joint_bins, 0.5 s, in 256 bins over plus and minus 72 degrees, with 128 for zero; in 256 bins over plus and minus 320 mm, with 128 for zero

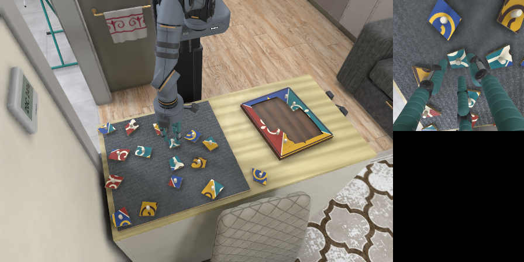R joints -5 39 49 103 -8 32 18, 532 -196 61, 0 0 -100, 86 50 0, 44. Torso joints 887. Base. Camera 1136 -298 921, -56 19 -81, 31 95 0

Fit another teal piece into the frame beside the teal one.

126 130 134 128 129 120 132 33 128 128 128 128
